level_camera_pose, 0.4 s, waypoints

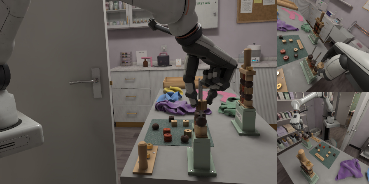R 176 166 657, -6 99 12, 91 0 42, 17, tips 22 40 176, 22 93 178, 10 64 89, -15 61 79, -31 59 72. Base. Camera 1187, -1 20 98, 100 5 0
R544541414494599512591500542017t500500500i500500500m500500500r500500500l500500500 B500500500

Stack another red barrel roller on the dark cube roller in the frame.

R543519416494599512591500542024t500494500i500506500m499497513r500497508l501496510
